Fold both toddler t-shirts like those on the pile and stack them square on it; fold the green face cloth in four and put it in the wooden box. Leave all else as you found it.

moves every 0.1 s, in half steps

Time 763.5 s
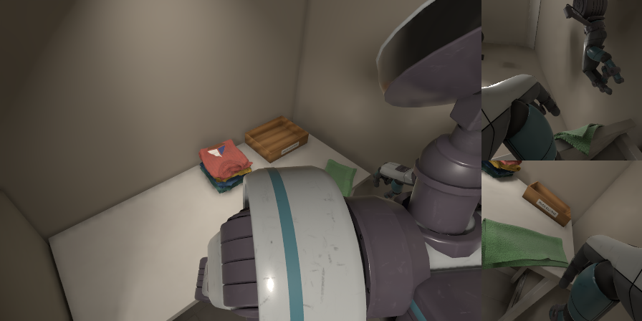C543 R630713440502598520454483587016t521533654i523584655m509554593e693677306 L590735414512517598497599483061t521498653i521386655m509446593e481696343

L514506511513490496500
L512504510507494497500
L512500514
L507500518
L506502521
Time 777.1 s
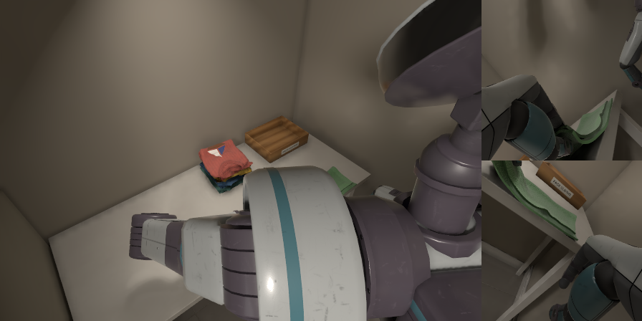C543 R632740437502598520454483587016t521533654i523584655m509554593e687681299 L572715435519566572458572445000t522459654i525438654m509444578e440665361

L512474512486508512500
L512476514486508512500
L514478513486508512500e503460547
L515478515485508514500
L517480517485506514500
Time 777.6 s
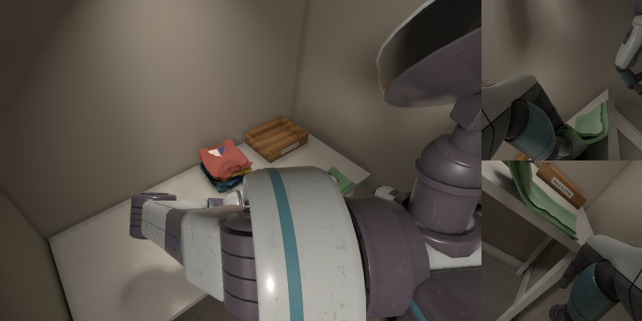C543 R632740436502598520454483587016t521533654i523584655m509554593e687681299 L575709438515577562446559440000t522459654i525438654m509444578e440656371

L519482518485506514500
L519482516487506514500
L521482518487506514500
L523482520487506514500
L525484521487506514500
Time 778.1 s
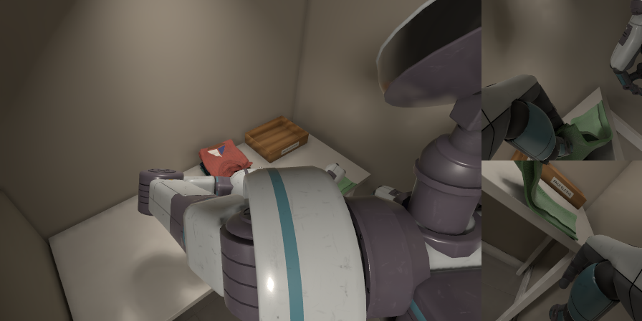C543 R632740437502598520454483587016t521533654i523584655m509554593e687681299 L580706442509585552436545438000t523460654i525438654m509444578e445647383

L523486519487506514500e529450552
L521490516488506512500
L514492513490504508500
R500500500
hold
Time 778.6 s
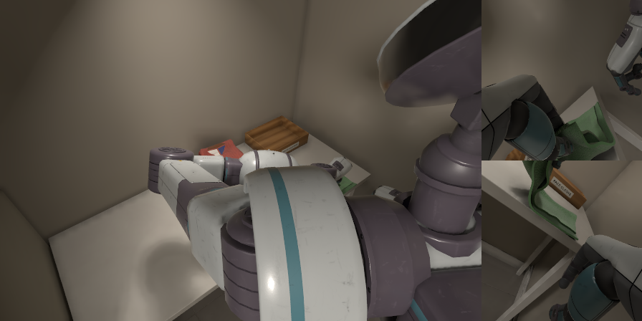C543 R632740437502598520454483587016t521533654i523584655m509554593e687681299 L584704445503589545430534437000t523460654i525439654m509444578e451638392

hold
hold
hold
L502500502501506504500
L503498505500512510500
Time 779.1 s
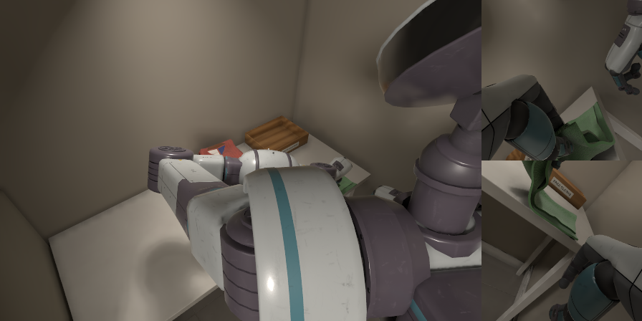C543 R632740437502598520454483587016t521533654i523584655m509554593e687681299 L584704445503589545428533439000t523460654i525439654m509444578e451638392

L505496505500516512500
L505498505498516512500
L505498505498514512500
L505498505499514514500
L505496505499516514500e514456525
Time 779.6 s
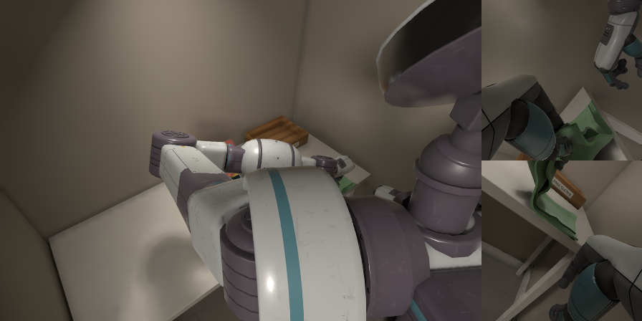C543 R632740437502598520454483587016t521533654i523584655m509554593e687681299 L585703447498589545417524449000t523460654i525439654m509444578e453629397

L505498505500516512500
L505496505498514512500
L503500505498514512500
L505496505500516512500e518452524
L505498505500516512500
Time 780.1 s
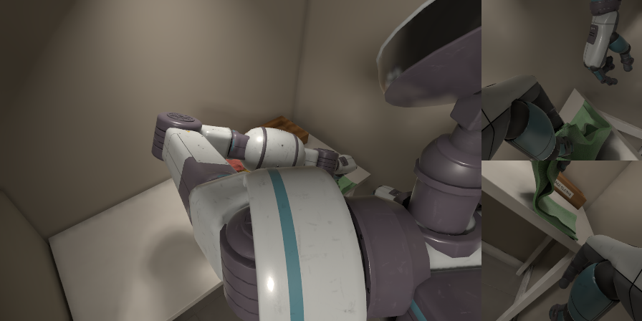C543 R632740437502598520454483587016t521533654i523584655m509554593e687681299 L586703448495589545409515461000t523460654i525439654m509444578e456619403

L505496505498514512500
L503498505497514514500
L505496505498516512500
L505496505500516512500
L505498505500514512500
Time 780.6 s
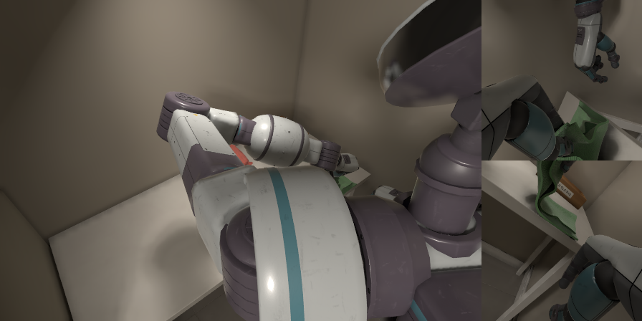C543 R632740437502598520454483587016t521533654i523584655m509554593e687681299 L587702449491588546404505473000t523460654i525439654m509444578e461608408

L504498503498514512500
L504498503499508508500
hold
hold
hold
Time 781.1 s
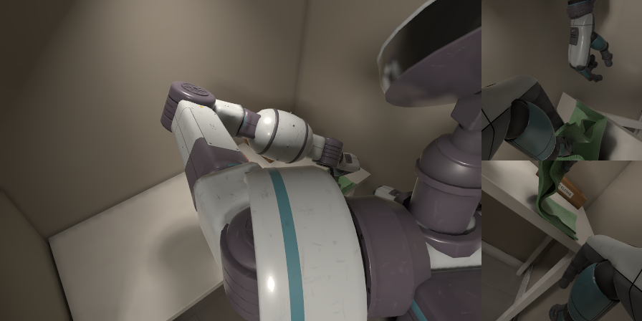C543 R632740437502598520454483587016t521533654i523584655m509554593e687681299 L588702449489588546403500477000t523460654i525439654m509444578e465603410

hold
hold
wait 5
L507502505496494501500
L513506508492488501500
L516508511490484500500
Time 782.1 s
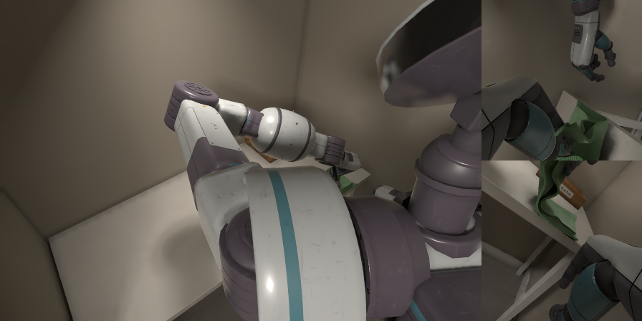C543 R632740437502598520454483587016t521533654i523584655m509554593e687681299 L589703450487590542404499472000t523460654i525439654m509444578e467603411

L516512511490484500500
L514512513491484502500e533502510
L515512509491484502500e535502511
L514512511492482501500e531504510
L515514509490482500500e529510507
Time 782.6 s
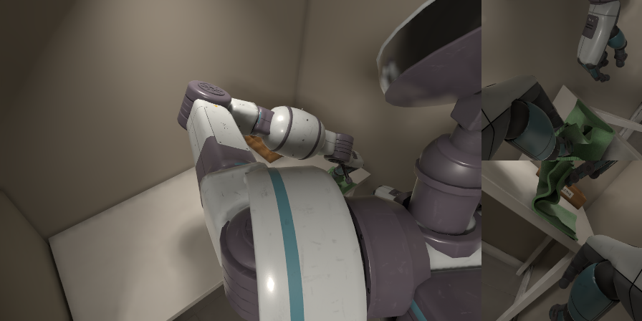C543 R632740437502598520454483587016t521533654i523584655m509554593e687681299 L592706452481592533408495460000t523460654i526439654m509444578e474604413

L514514511492484501500
L514512513491484502500
L514518511491486504500
L512518510493488507500
L515520509494490509500
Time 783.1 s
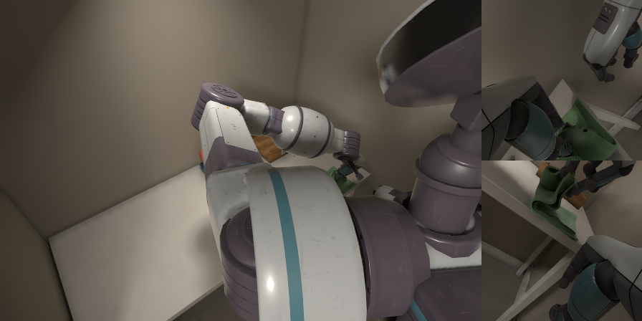C543 R632740437502598520454483587016t521533654i523584655m509554593e687681299 L596710455474594522415489448000t523460654i526439654m509444578e482607415

L513520508494490509500
L515522509494490509500
L512522510494490511500
L514524511494492511500e550502505
L513522508494492509500e546502504
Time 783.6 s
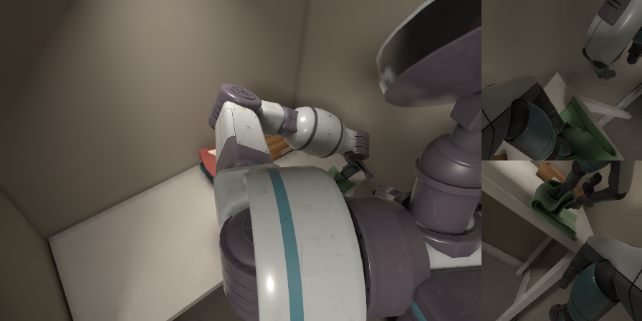C543 R632740437502598520454483587016t521533654i523584655m509554593e687681299 L598716457464592514421478443000t523460654i526439654m509444578e494609416

L509514506497494506500
hold
hold
hold
hold
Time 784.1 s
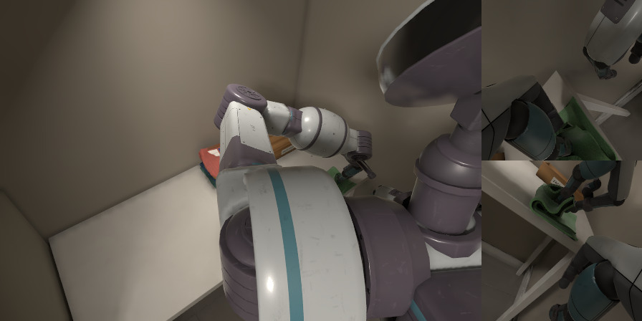C543 R632740437502598520454483587016t521533654i523584655m509554593e687681299 L599717457462592513423476441000t523460654i526439654m509444578e497609416

hold
L504502503
L509504506500498500500
L513504508500496500500
L513504508
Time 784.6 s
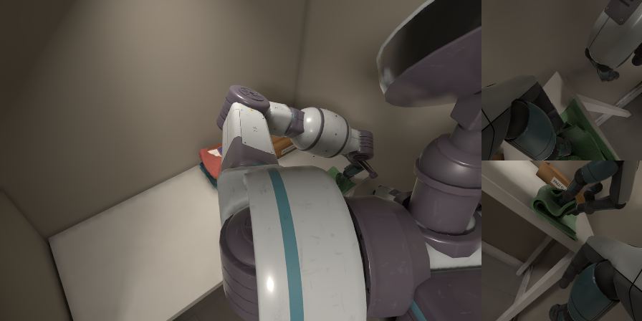C543 R632740437502598520454483587016t521533654i523584655m509554593e687681299 L601718459462592512424476440000t523460654i526439654m509444578e499610416

L513504508500496500500
L511504506
L507502503
hold
L500500500
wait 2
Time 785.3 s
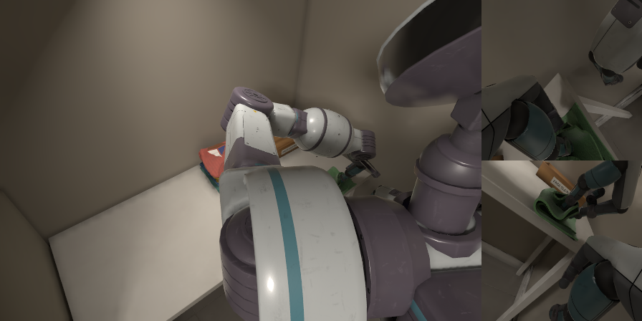C543 R632740437502598520454483587016t521533654i523584655m509554593e687681299 L603719460462592512424476439000t523460654i526439654m509444578e502611416

L502500502t501473490i504521490m500500501
L504500503t500484495i501504498m500501506
L506500503t499497498i499489500m500502512
L506500503t499503499i498483501m500500510
L504500503t499505500i498485500m500499508
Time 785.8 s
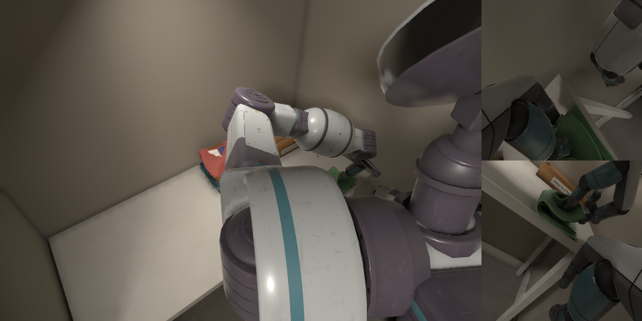C543 R632740437502598520454483587016t521533654i523584655m509554593e687681299 L604719460462592512424476439003t522459653i524426655m509445589e502611416

Lt499506500i498490500m500500504
Lt500502500i500498500m500500502
Li500501500m500501501
hold
Lt500496499i500502499
Lt500493499i500505499m500500497
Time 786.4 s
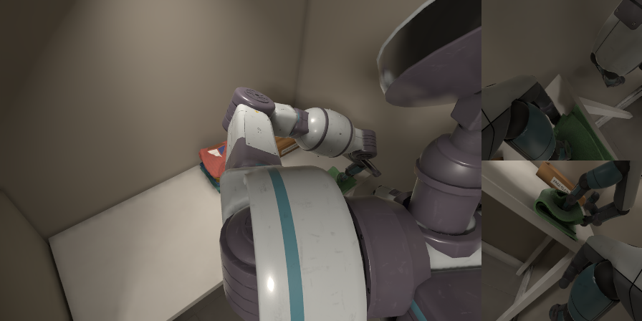C543 R632740437502598520454483587016t521533654i523584655m509554593e687681299 L604719460462592512424476439006t522461653i524422654m509446593e503611416

L504494503m500501496
L509484504t501494499i501505499
L513474506m500500496
L511472504t500499500i500501500m500500496
L507472503t500502501i500498501m500500496
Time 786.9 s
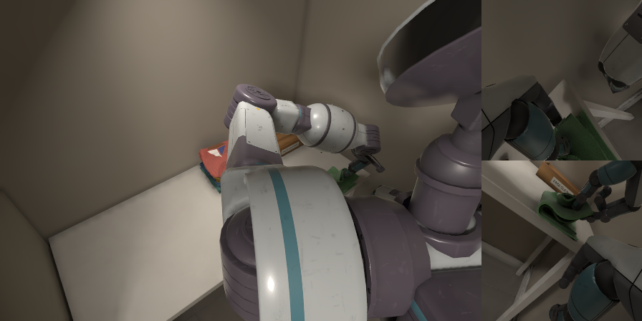C543 R632740437502598520454483587016t521533654i523584655m509554593e687681299 L606714461462592512424476439000t522455652i524427654m509446586e504609417

L506474501i499497501m500499498e505478505
L506474501m500499500
L504474499m500500502
L503478496502498500500t500504501i500498501m500500503
L501478496505494497500t500505500i500497500
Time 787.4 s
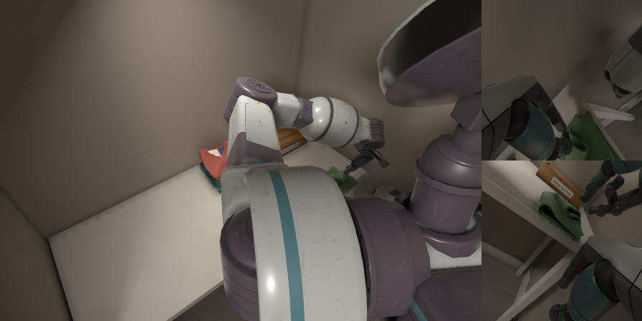C543 R632740437502598520454483587016t521533654i523584655m509554593e687681299 L607708461462592512425477438003t522459653i524423655m509446587e504605417

L499478496507490493500i500498500m500500503
L495478493508488491500
L492480490510486490500m500500503
L488482486510486490500m500500503
L487482483510486490500
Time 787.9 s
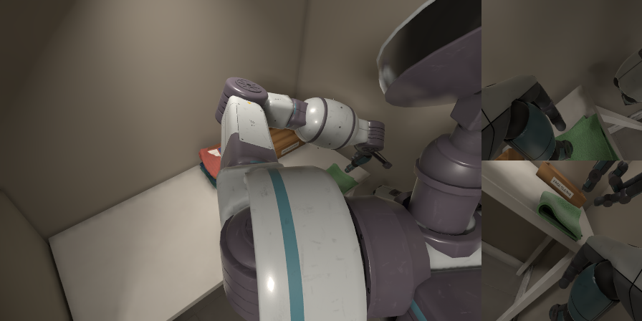C543 R632740437501598520454483587016t521533654i523584655m509554593e688681299 L605703459468594515431488429007t522462653i524422655m509446591e498605417

L485482481512486490500m499500502
L481482480512486490500
L478484478510486490500m500500501e468502496
L476484475510486490500
L475488473510486490500
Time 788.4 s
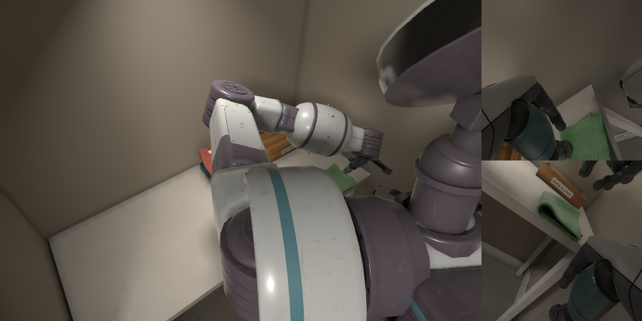C543 R632740437501598520454483587016t521533654i523584655m509554593e688681299 L601698453475595521440502420007t522462653i524422655m509446593e489605416

L480490478509490494500
L488496490505494497500
hold
hold
L502500500
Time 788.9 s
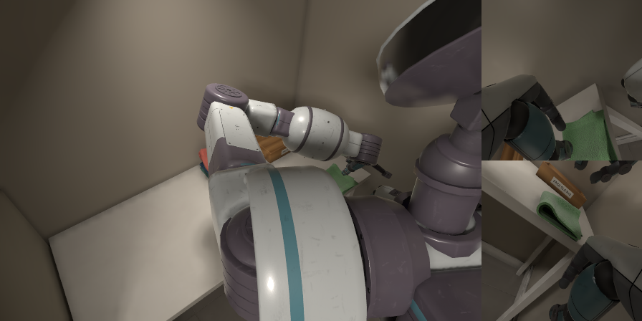C543 R632740437502598520454483587016t521533654i523584655m509554593e687681299 L599697452477595523443506418007t522462653i524422655m509446593e486607415

L498502500500502500500t499503500i499497500
L489512502500508498500t500507500i499493500
L479526504501512496500t500510500i499491500
L473534505501516494500t500509500i499491500e459510488
L473536505501518494500
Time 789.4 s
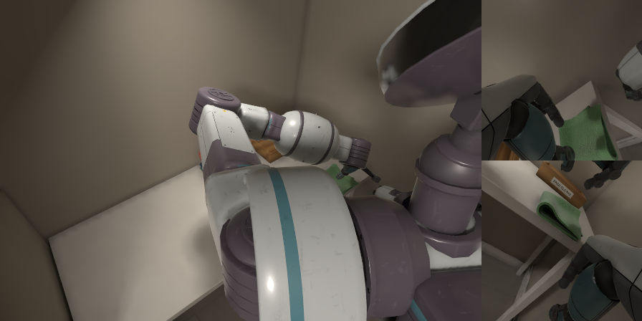C543 R632740437501598520454483587016t521533654i523584655m509554593e687681299 L596701452481595525437508422021t521471653i523413655m509446593e481609414

L474534507501518494500
L475536505499516492500
L475536505501516492500
L473536505501516492500
L473536505501518494500e462512485
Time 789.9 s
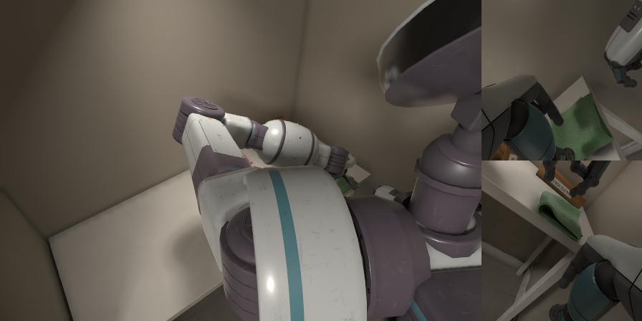C543 R632740437501598520454483587016t521533654i523584655m509554593e687681299 L589711454491595528426513434024t521473653i522410655m509446593e470613410

L475532505501516494500e466508486
L485520505501510496500
hold
hold
hold
hold
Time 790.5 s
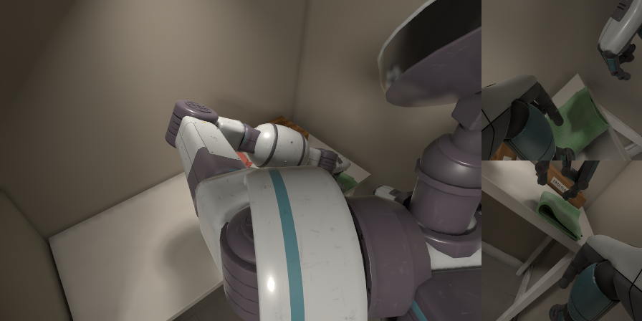C543 R632740437502598520454483587016t521533654i523584655m509554593e687681299 L586715455495596529423514438024t521473653i522410655m509446593e466614408

hold
Le488524490
Le479548480
L498504498e475564471
Le477564469
